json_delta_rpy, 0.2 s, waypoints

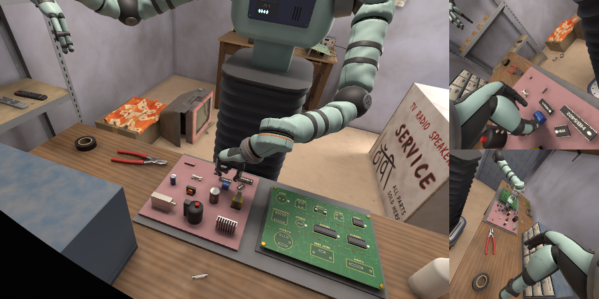R 401 -502 320, 0 0 -100, 50 86 0, 81, tips 13 -10 103, 18 89 104, 3 90 105. L 438 -5 71, 0 1 -100, 4 100 1, 20, tips 13 -17 105, 13 -61 106, 5 -36 63. Camera 888 86 525, -76 -18 -62, -32 94 11

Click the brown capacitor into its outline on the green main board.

{"right": {"position": {"x": -1.0, "y": 0.9, "z": 0.4}, "rotation": {"roll": 0.0, "pitch": -0.2, "yaw": -0.6}, "thumb": {"thumb_x": -0.1, "thumb_y": 0.0, "thumb_z": 0.0}, "middle": {"middle_x": -0.1, "middle_y": 0.0, "middle_z": 0.0}}, "left": {"position": {"x": 0.3, "y": -1.6, "z": -11.4}, "rotation": {"roll": -0.1, "pitch": -0.1, "yaw": -0.4}, "thumb": {"thumb_x": -0.2, "thumb_y": 0.1, "thumb_z": 0.0}, "index": {"index_x": -0.4, "index_y": -0.6, "index_z": 0.1}, "middle": {"middle_x": -0.3, "middle_y": 0.0, "middle_z": 0.4}}}
